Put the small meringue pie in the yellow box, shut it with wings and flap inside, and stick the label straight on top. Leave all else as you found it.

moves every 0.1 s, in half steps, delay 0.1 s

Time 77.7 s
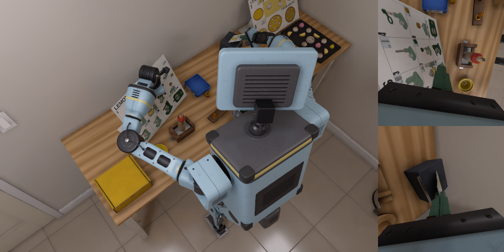C561 R582827592446557562453418534000e640779489 L465798463513598518551509414000e441767381

R507424497e523452497
R504422494e522450495 L503500497499502498500
R498426486e525450491 L513500481491508495500
R491432475500502500500 L523498468485512491500
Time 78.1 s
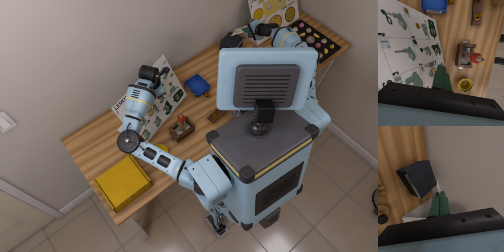C561 R583811591446557562453418534000e645770488 L465798462515598516550507414000e441767380

R484442463500504500500 L518496477489510494500
R473460449500504500500
R464474437500506500500
R458482429498508501500
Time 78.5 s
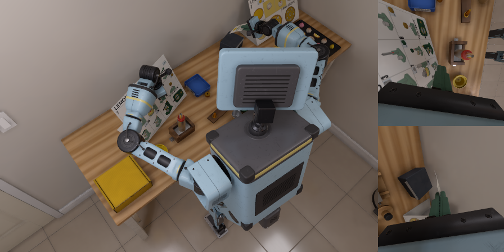C561 R578800582448557564454418535000e651759486 L469798458519598509545500411000e441767381

R451486419498508501500
R449486413498510501500
R447484410500510500500
R447482410500510500500e497488499
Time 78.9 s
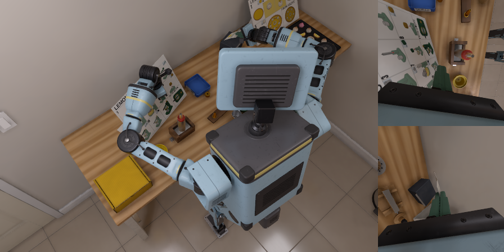C561 R568797563452557567456419538000e656753483 L468798458519598509545500411000e441767381

R447484410500510500500e490486502
R445484409500510500500e479486507
R445484409500510500500e467482510
R445486410498510501500e459476511
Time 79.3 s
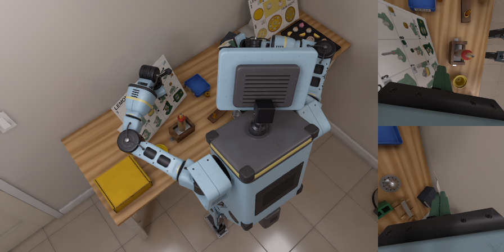C561 R557793543458556571459418541000e654751483 L468798458519598509545500411000e441767381

R445486410498510501500e449476514 L500502500
R447488410500510500500e440472513
R446484408500510500500
R446482408500510500500
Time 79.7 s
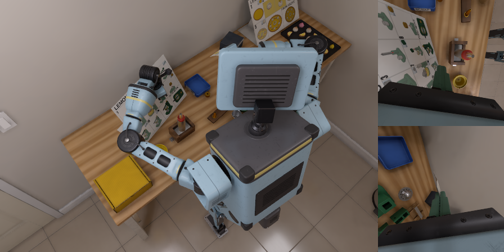C561 R545790523463556574463418544000e643745486 L468798458519598509545500411000e441767381

R446486408499510498500
R445486410499508498500e407462497
R445484410500508500500
R446484408500510500500
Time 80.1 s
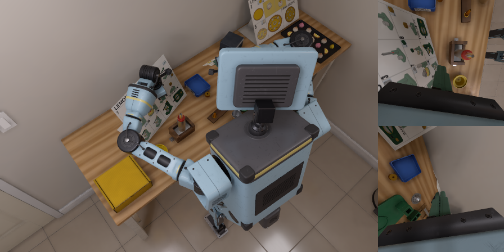C561 R533786503468556576466418546000e624738487 L468798458519598509545500411000e441767381

R446486408499510498500
R447484410500510500500e394474468
R447484410500510500500e398476462
R446484408498510501500e399472448
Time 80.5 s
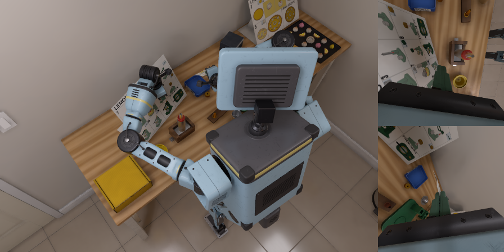C561 R522782483474556579470418549000e601732481 L468798458519598509545500411000e441767381

R446486408498510501500e401460430
R447482410500510500500e410448415
R463490435e440460433
R486498473
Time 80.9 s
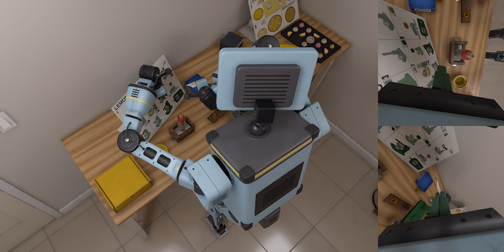C561 R510779463480556580474418551000e580724467 L468798458519598509545500411000e441767381

hold
hold
R501502502500500500500
hold
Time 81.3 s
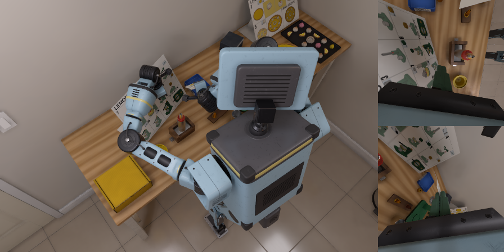C561 R510779462480557580474418551000e577722463 L469798458519598509545500411000e441767381

R499500498
L498500496
hold
hold
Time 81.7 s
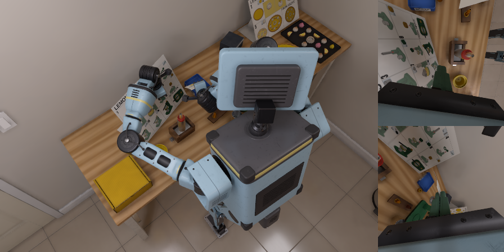C561 R510779462480557580474418551000e577722463 L468798457518598509545500411000e441767380

hold
B500501500
B499503501
B498506502
B497509502
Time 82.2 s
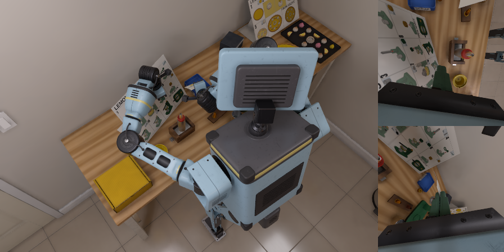C561 R509779461480557580474418551000e577722463 L468798457518598509545500411000e440767380

B496512503
B496515504
B495517505
B494520506
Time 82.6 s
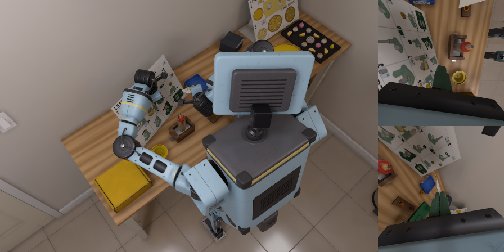C561 R505779456479557580473418551000e572722459 L463798451518598509546500411000e437767375

B493523506
B492526507
B491528508
B491529508
